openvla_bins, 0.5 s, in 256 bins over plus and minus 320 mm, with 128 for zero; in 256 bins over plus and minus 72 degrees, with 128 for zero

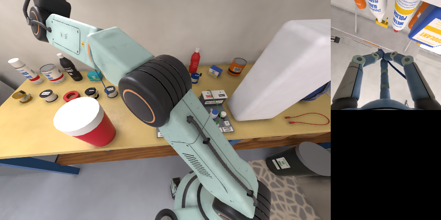R -255 -451 217, 17 -93 -32, -95 -6 -32, 6, tips 0 -17 148, 7 -1 143, -9 0 143. Base. Head -5 55. Camera 639, 0 -57 -82

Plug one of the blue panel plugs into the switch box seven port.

128 128 128 128 128 128 5 128 128 128 128 128 128 128 128 128 128 142 128 128 128
